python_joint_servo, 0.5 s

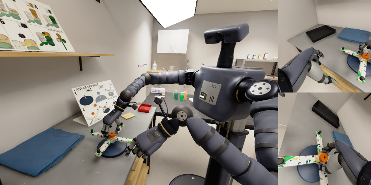R joints 84 29 -95 83 63 -51 38, 650 -79 88, 0 -1 -100, 91 42 0, 39, tips 15 20 124, 23 74 125, 6 74 125, -10 40 66, -22 39 59. L joints 39 37 -35 117 33 -82 77, 569 141 152, 17 -47 -87, -94 -34 0, 55, tips 15 1 125, 15 -94 125, 6 -44 74, -10 -40 66, -22 -39 60. Torso joints 714. Camera 694 555 512, -28 -92 -28, -96 28 2
right.servo_j([1.468, 0.514, -1.663, 1.446, 1.103, -0.884, 0.672])
right.gripper.move(0.039)
right.move_thumb(0.015, 0.020, 0.124)
right.move_index(0.023, 0.074, 0.125)
right.move_middle(0.006, 0.074, 0.125)
right.move_ring(-0.010, 0.040, 0.066)
right.move_little(-0.022, 0.039, 0.059)
left.servo_j([0.688, 0.651, -0.618, 2.048, 0.568, -1.433, 1.349])
left.gripper.move(0.055)
left.move_thumb(0.015, 0.001, 0.125)
left.move_index(0.015, -0.094, 0.125)
left.move_middle(0.006, -0.044, 0.074)
left.move_ring(-0.010, -0.040, 0.066)
left.move_little(-0.022, -0.039, 0.060)
torso.move(0.714)

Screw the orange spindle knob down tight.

right.servo_j([1.381, 0.470, -1.482, 1.141, 1.761, -0.943, -0.607])
right.gripper.move(0.037)
right.move_thumb(0.015, 0.022, 0.124)
right.move_index(0.023, 0.072, 0.125)
right.move_middle(0.006, 0.072, 0.125)
left.servo_j([0.688, 0.652, -0.618, 2.048, 0.569, -1.432, 1.349])
left.move_thumb(0.015, 0.001, 0.124)
left.move_index(0.015, -0.095, 0.125)
left.move_little(-0.021, -0.039, 0.060)
